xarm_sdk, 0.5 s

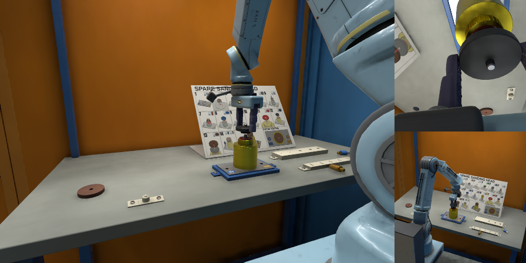R 499 -53 137, 0 0 -100, -100 -2 0, 56. Camera -29 265 229, 93 -31 -18, -32 -95 -1
arm.set_servo_cartesian([499.4, -52.7, 137.0, -179.8, 0.1, -89.1])
arm.set_gripper_position(659)

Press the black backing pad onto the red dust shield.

arm.set_servo_cartesian([499.1, -52.1, 127.8, -179.9, 0.1, -89.1])
arm.set_gripper_position(551)
